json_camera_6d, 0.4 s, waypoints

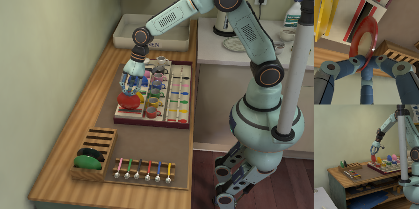R -123 -52 1293, -27 88 39, -11 37 -92, 1, tips 0 -10 147, 7 4 146, -6 4 146. Base. Camera 940, 0 -78 -63
{"arm": {"position": [-0.123, -0.052, 1.293], "rotation": [0.956, 0.294, 0.007, -0.108, 0.371, -0.922], "gripper": 0.001, "thumb": [0.000, -0.010, 0.147], "index": [0.007, 0.004, 0.146], "middle": [-0.006, 0.004, 0.146]}, "base": [0.000, 0.000, 0.000]}

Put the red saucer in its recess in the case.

{"arm": {"position": [-0.121, -0.036, 1.311], "rotation": [0.956, 0.294, 0.004, -0.108, 0.363, -0.925], "gripper": 0.000, "thumb": [0.000, 0.003, 0.140], "index": [0.003, -0.005, 0.142], "middle": [0.000, -0.007, 0.140]}, "base": [0.000, 0.000, 0.000]}
